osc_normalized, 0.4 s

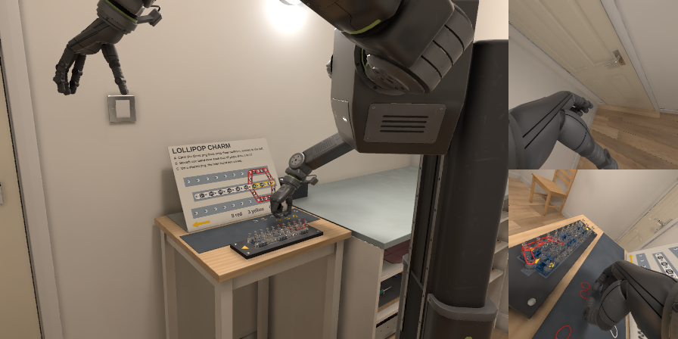R 226 -462 25, -4 5 -100, 80 60 0, 4, tips 14 27 90, 15 52 92, 5 36 62, -8 34 56, -18 33 50. L 568 70 461, 0 0 -100, -100 0 0, 81, tips 13 10 103, 18 -89 104, 3 -89 105, -11 -90 102, -24 -88 86. Base. Camera 238 682 466, 7 -97 -23, -100 -8 1

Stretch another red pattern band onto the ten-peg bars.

[-0.008, 0.015, -0.096, 0.005, 0.002, -0.062, 0.97, 0.003, 0.003, -0.002, 0.003, -0.011, -0.004, 0.000, 0.000, 0.000, 0.000, -0.001, -0.004, 0.000, 0.000, 0.000, 0.000, 0.000, 0.000, 0.000, 0.000, 0.000, -1.00, 0.000, 0.000, 0.000, 0.000, 0.000, 0.000, 0.000, 0.000, 0.000, 0.000, 0.000, 0.000, 0.000, 0.000, 0.000, 0.000, 0.000, 0.000]
